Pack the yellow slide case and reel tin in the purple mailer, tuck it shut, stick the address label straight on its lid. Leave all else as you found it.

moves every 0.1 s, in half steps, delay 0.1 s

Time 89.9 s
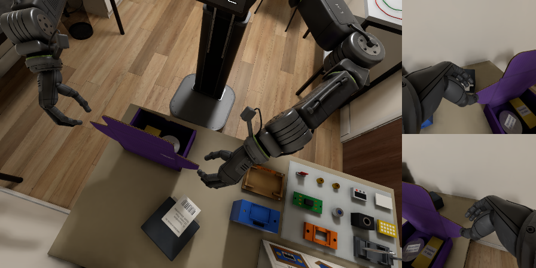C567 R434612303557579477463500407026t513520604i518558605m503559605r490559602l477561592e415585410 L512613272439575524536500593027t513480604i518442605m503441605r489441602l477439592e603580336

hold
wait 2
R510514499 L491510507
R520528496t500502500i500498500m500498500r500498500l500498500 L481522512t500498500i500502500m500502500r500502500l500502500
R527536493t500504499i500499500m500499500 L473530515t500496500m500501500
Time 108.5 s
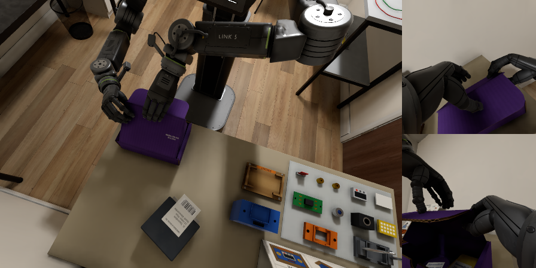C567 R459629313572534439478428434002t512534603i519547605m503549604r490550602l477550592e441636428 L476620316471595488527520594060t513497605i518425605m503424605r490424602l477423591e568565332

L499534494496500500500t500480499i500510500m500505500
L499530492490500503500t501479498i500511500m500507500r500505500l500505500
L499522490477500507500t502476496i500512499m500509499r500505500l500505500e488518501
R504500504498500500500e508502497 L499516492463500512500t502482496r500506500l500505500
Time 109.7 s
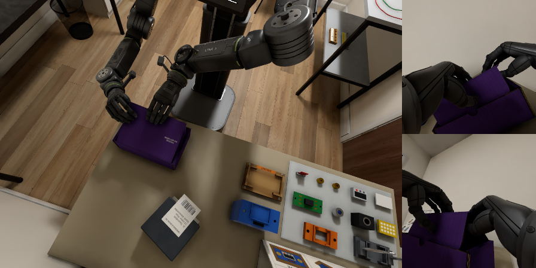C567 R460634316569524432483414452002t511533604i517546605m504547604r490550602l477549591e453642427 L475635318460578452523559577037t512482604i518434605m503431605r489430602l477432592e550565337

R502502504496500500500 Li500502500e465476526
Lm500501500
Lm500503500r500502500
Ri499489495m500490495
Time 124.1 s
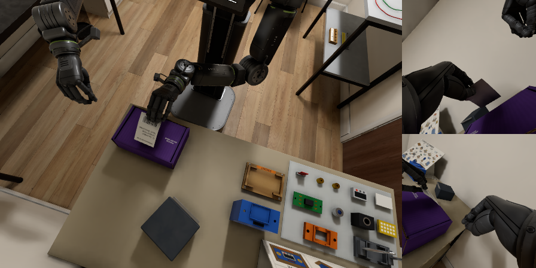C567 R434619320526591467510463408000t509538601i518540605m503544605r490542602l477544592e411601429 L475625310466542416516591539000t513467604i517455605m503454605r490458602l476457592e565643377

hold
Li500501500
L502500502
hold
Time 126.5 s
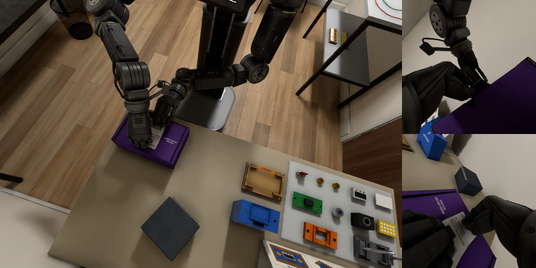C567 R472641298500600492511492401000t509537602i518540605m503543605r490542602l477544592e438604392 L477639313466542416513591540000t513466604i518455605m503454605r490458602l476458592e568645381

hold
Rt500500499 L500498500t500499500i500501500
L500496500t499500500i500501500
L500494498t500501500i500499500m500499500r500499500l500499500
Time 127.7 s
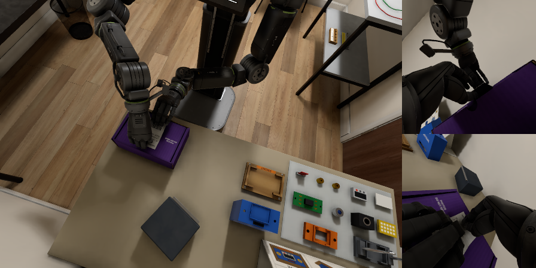C567 R472641298501600492512492401000t509537601i518539604m503543604r490542602l477544592e438605392 L477638313466542416513591540016t513476605i518448605m503448605r490450602l476448592e567645381

Rm500501502 L505498511t500501499
L505498513t500499500
L506498515t499498500
Rt501501499 L506498517t499497500
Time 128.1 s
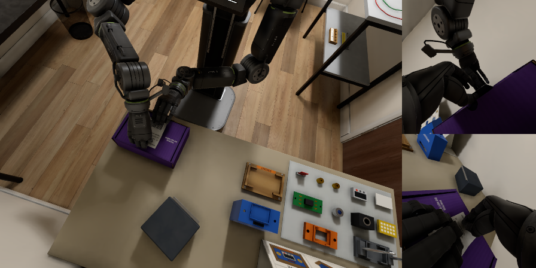C567 R472641298501600492511492401000t509536601i518538604m503541604r490542602l477544592e438605393 L477638314466542416513591540019t513479604i518447605m503447605r490446602l476444592e568645382

Ri501502501m499503502 L508498521t499497500
L511498527t500497500
Rm499503502 L511502527
L509502523
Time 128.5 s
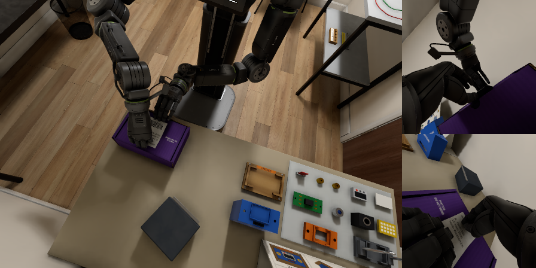C567 R472641298500600492511492401000t510536601i518539604m503541604r490542602l477544592e438605393 L478637318466542416513591540016t512476604i518447605m503447605r490446602l476444592e570646384

L506500515
Rt500501500
hold
hold
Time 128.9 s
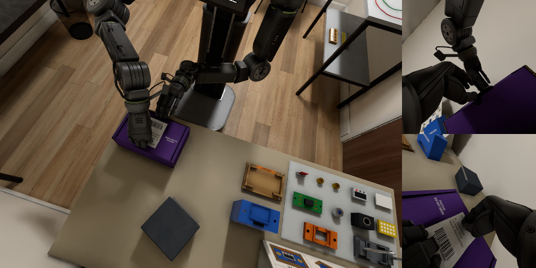C567 R472641298501600492511492401000t510536601i519539604m503541604r490542602l477544592e438605393 L480637321466542416513591540015t512475604i518447605m503447605r490446602l476444592e571647385

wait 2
Ri500501500 L500500498
hold
Rm499504502
hold
Rt501500499
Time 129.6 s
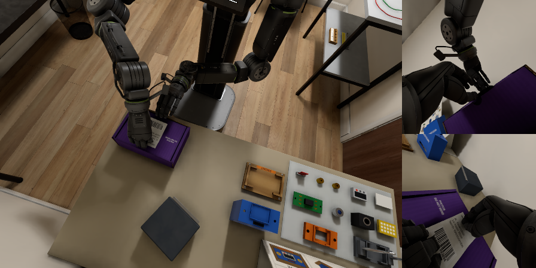C567 R472641298501600492511492401000t510536600i519539604m502542604r490542602l477544592e438605392 L479637320466542416513591540015t512475604i518447605m503447605r490446602l476444592e571647385

hold
Rm500503502
R500504502 L511498509t500506500i500494500m500494500r500494500l500495500
R501494506t500501500i499500500 L533496523t500511500i500488500m500488500r500491500l500490500
R506490521 L563490527502500498500t500516500i500484500m500484500r500485500l500484500e564506513
R517490544 L594482518504500498500t500518500i500482500m500482500r500482500l500485500e591500508
R522500552i500499500m500499500 L615474506504500496500t500519500i500482500m500482500r500484500l501485498
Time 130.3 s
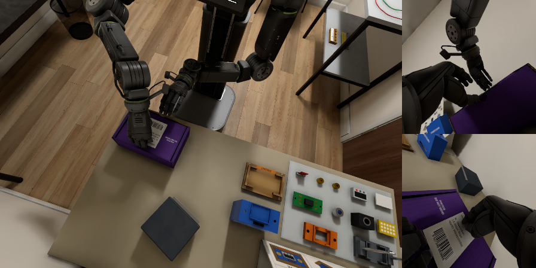C567 R472640299501600493511493401000t509536600i518540604m502544605r490542602l477544592e437605393 L484637323466543416514590541034t512484605i518437606m503437605r490438602l476435592e576648387

R518512538t501501500 L625470499504502496500t500519499i500483499m500482500r500482500l501487496
R508518519t501491502i500502501 L626468494506502495500t500516498i500485498m500485500r500485500l500488494
L626464492506500495500e622462495
L616464491506500495500t500505499r500494499l499494497e614454492
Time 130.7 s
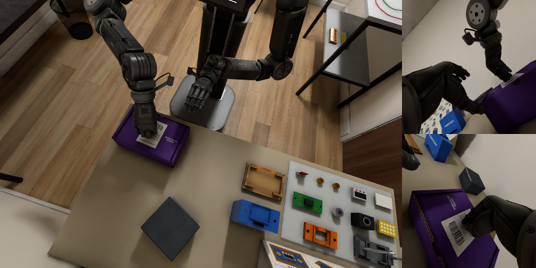C567 R475641306500600492511492401000t509535600i518540605m502543605r490542602l477544592e434607397 L506632324467547418517588544078t512506604i518415605m503415605r490416603l477418589e597645388

R500510504t501496501m501499501 L602466493i500499500l499496498e604450493
Rt501498501 L574472496502500498500
Rt502495501i501500500m500501501 L542484497
R500504504t502506499i500495498m500499500
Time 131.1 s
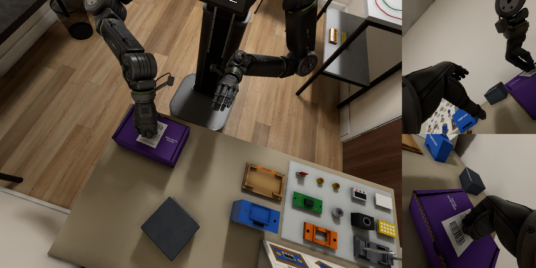C567 R475641306500600492511492401002t510527602i518541605m503542604r490542602l477544592e434607397 L524627323467550420519587546081t512511603i518411604m503411605r490410602l476413586e616636387

R501494508t503516494i499490495m500497498
R506490519t504523491i498487494m501495497
R514490537e483498514 L498498502500500500500
R517498544t503515494i498491496
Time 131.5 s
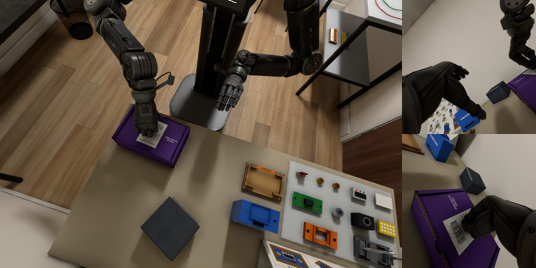C567 R475640307501600493511493401000t511534600i519537604m503540603r490542602l477544592e434607397 L526626322467550420519587546081t512511603i518411604m503411605r490410602l476412586e618635387

R514512535t504515494i499490495m500495498 L500498504
R506518517
R503514506t506516494m500494498
hold
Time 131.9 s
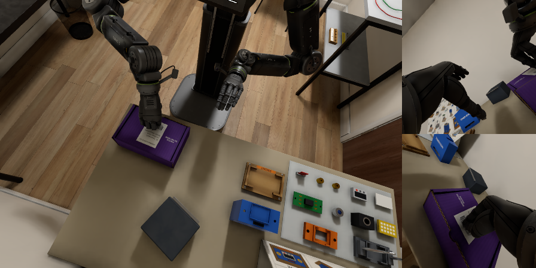C567 R478641313501600492511492401000t509536600i516538604m503541604r490542602l477544592e431608400 L526626323467550420519587546081t512511603i518411604m503411605r490410602l476412586e618635387

Rt504508497i501494497m501497499
R500508504t503499500i502499499m501499500
Rt502493502i502502501m500501501
hold
Rt501495501
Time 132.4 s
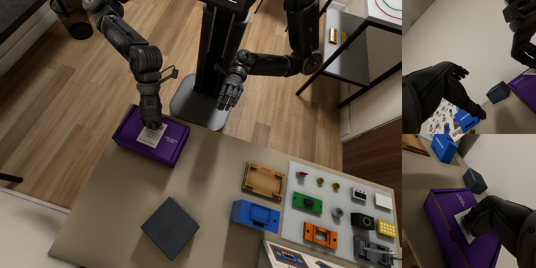C567 R478641313501600492511492401000t511534601i518539604m503541604r490542602l477544592e431608400 L526626323467550420519587546081t512511603i518411604m503411605r490410602l476412586e618635387

hold
Rt502507498i499497499m500498500
Rt503517493i499492496m501495498
Rt504520491i498490495m501494498
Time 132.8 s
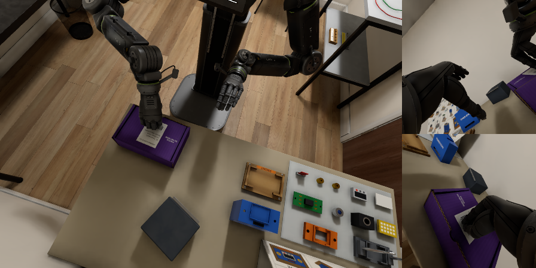C567 R478641313501600492511492401000t511533602i518539604m503540604r490542602l477544592e431608400 L526626323467550420519587546081t512511603i518411604m503411605r490410602l476412586e618635387

R500508502m501495498
Rt504515493i497493496
Rt504515494i498492496
Ri499491495
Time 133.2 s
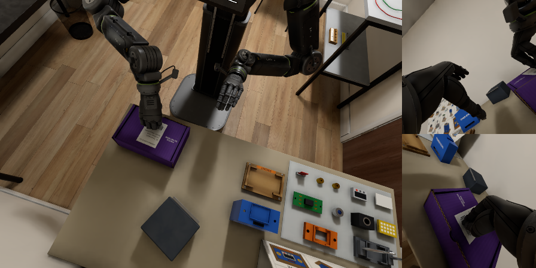C567 R478641313500600492511492401000t510537600i516537603m504540604r490542602l477544592e431608400 L526626323467550420519587546081t512511603i518411604m503411605r490410602l476412586e618635387

Rt506516493
Rt505513493i501493496m500495498
Rt503504498i501498500m500498500
Rt502495501i502503501m499501501
Rt502493502i503504502m500502502
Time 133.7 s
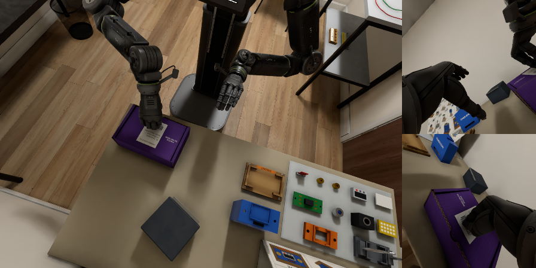C567 R478641313500600493511493401000t509537601i516537603m503540603r490542602l477544592e431608400 L526626323467550420519587546081t512511603i518411604m503411605r490410602l476412586e618635387

hold
Ri501504501
hold
hold
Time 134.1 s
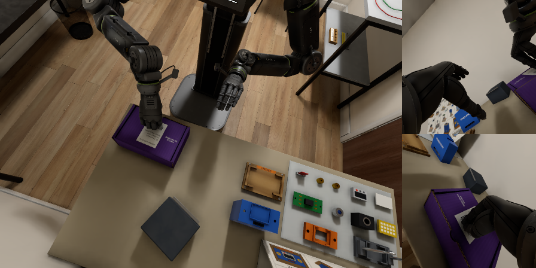C567 R478641313501600492511492401000t511532602i518538604m503540604r490542602l477544592e431608400 L526626323467550420519587546081t512511603i518411604m503411605r490410602l476412586e618635387

Rt502505499i500499500m500500501
Rt503514494i499494497m500498499
Rt504520491i498491495m500496498
hold
Rt504515493m501496498
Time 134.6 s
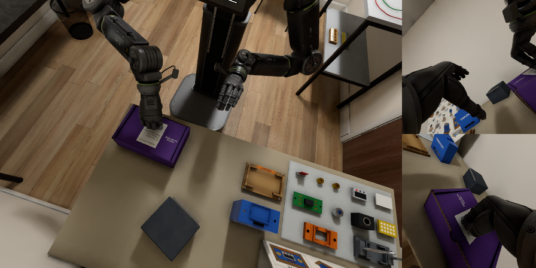C567 R478641313501600492511492401000t511538600i518538604m503540603r490542602l477544592e431608400 L526626323467550420519587546081t512511603i518411604m503411605r490410602l476412586e618635387

Ri500491495
Rt506515493i500491495m502495498
Ri500491496
Rt505514493i501492497m500495499
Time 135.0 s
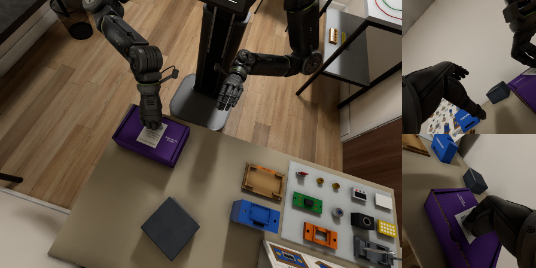C567 R478641313501600493511493401000t510538600i516536603m504540603r490542602l477544592e431608400 L526626323467550420519587546081t512511603i518411604m503411605r490410602l476412586e618635387

Rt503506497i501497499m499498500
Rt501497501i501502501m499500502
Rt502493502i503505502m500502502
hold
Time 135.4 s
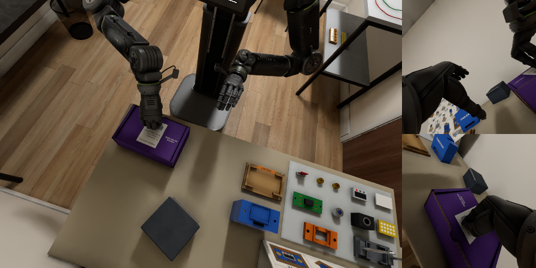C567 R478641313500600492511492401000t510536601i518537604m503540603r490542602l477544592e431608400 L526626323467550420519587546081t512511603i518411604m503411605r490410602l476412586e618635387

Rm499503502
Rt500496501
Ri501503501
hold
Rt501502499i500501500m500501501
Rt503512496i499495498m500499500
Rt504520491i499491495m501496498
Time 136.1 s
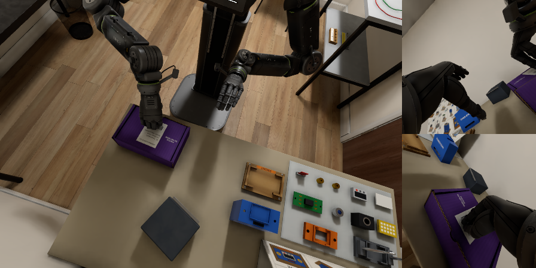C567 R478641313501600493511492401000t510532602i519538604m503540604r490542602l477544592e431608400 L526626323467550420519587546081t512511603i518411604m503411605r490410602l476412586e618635387

hold
Rt504517492i499490495
hold
Rt506517493m501495498
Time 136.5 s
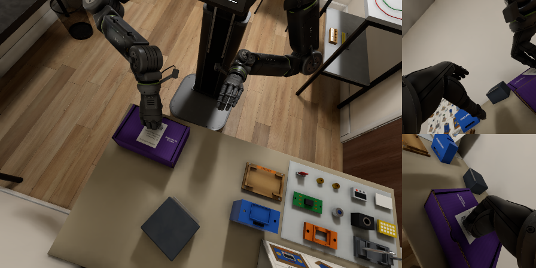C567 R478641313501600492511492401000t509536600i515538603m503540604r490542602l477544592e431608400 L526626323467550420519587546081t512511603i518411604m503411605r490410602l476412586e618635387

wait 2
Rt504512494i500493496m500496498
Rt503504498i501497499m499499500
Rt502495501i502503501m499501501
Rt502494501m500502502
Rt501495501i501503501m500502502
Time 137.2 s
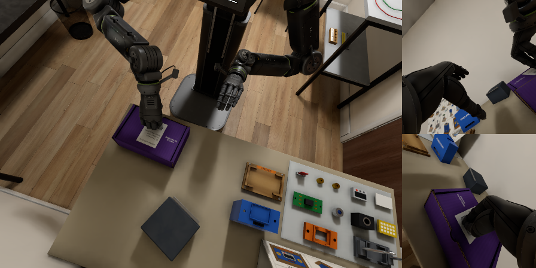C567 R478641313501600493511493401000t510535601i518538604m503540603r490542602l477544592e431608400 L526626323467550420519587546081t512511603i518411604m503411605r490410602l476412586e618635387

hold
R500506502t502507498i500498499m500500501
R498490502t503516494i499493497m500497500
R496470504500502500500t504519492i498492496m500497499
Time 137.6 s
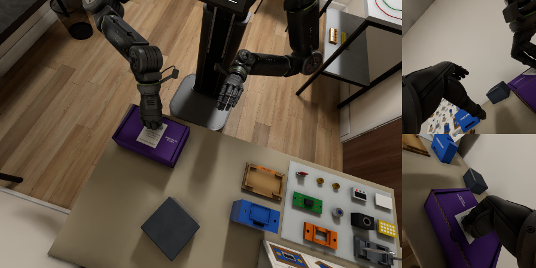C567 R478641313501600493511493401000t511533601i518537604m503539603r490542602l477544592e431608400 L526626323467550420519587546081t512511603i518411604m503411605r490410602l476412586e618635387

R487442513496506500500t503506499i499502501m499507502r499510503l497508502
R475424527492510501500t501480506i500524506m498527505r499525504l496525501
R452422543488512501500t500456504i500546502m500544501r499543501l498536497
R436432559488514501500t500456502i499545499m500537500r501535499l502535493
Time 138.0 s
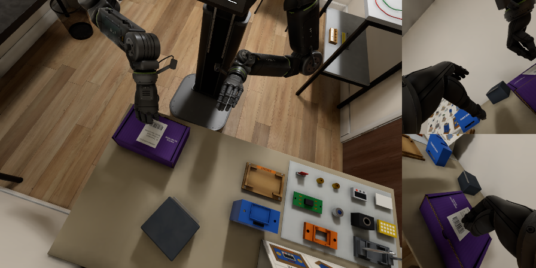C567 R475631315500599490507490401008t511530604i520547607m501555608r489557606l473558594e429606401 L526626322467550420519587546081t512511603i518411604m503411605r490410602l476412586e618635387

R423442569488516499500t501468498i499530497m502522497r501522497
R417450573488516499500t502485497i498517496m502512497r501511497l502510495e439478585
R415452574488516499500l501504498e441474591
R415454574488516501500e446470594
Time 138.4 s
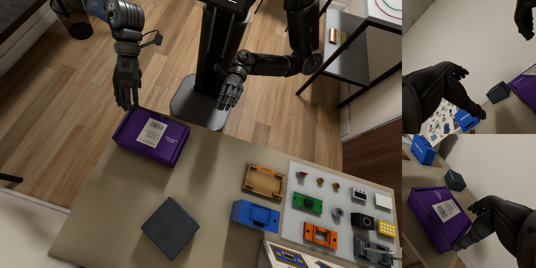C567 R461621327499598481498481402081t512491604i518584606m503587606r490588603l476587586e418602413 L526626322467550420519587546081t512511603i518411604m503411605r490410602l476412586e618635387

R423458567488516501500t500499500i500503499
R436466557490514501500
R458478537
hold
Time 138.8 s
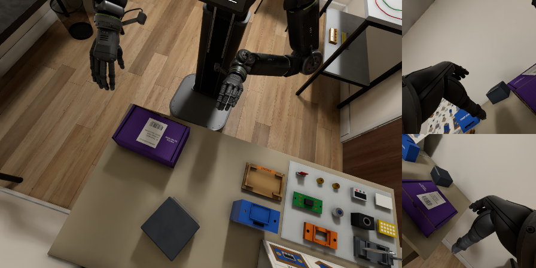C567 R448614338496597474489474404081t513489603i518589604m503590605r490590602l477588585e410597429 L526626323467550420519587546081t512511603i518411604m503411605r490410602l476412586e618635387

hold
R502498502500500500500
hold
hold
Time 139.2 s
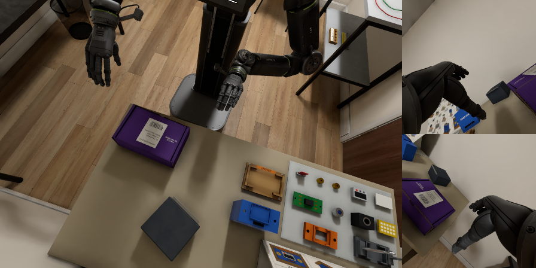C567 R446613339496597474488474404081t513490603i518589604m503590605r490590602l477588586e408596432 L526626322467550420519587546081t512511603i518411604m503411605r490410602l476412586e618635387

hold
hold
hold
hold
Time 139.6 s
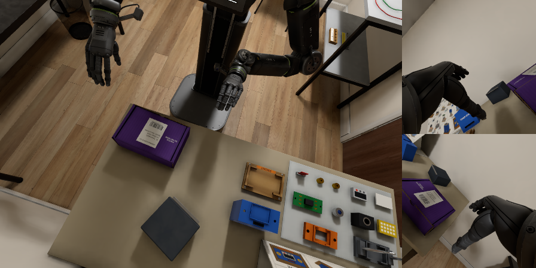C567 R446613339496597474488474404081t513490603i518589604m503590605r490590602l477588586e408596433 L526626323467550420519587546081t512511603i518411604m503411605r490410602l476412586e618635387

hold
hold
hold
hold
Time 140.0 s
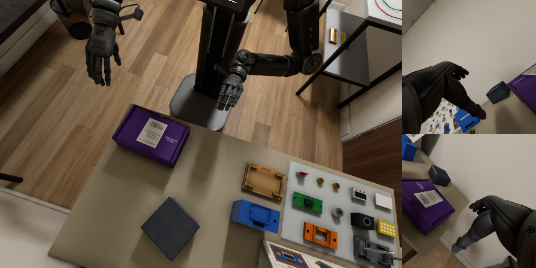C567 R446613339496597474488474404081t513490603i518589604m503590605r490590602l477588586e408596433 L526626323467550420519587546081t512511603i518411604m503411605r490410602l476412586e618635387

hold
hold
hold
hold
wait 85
done
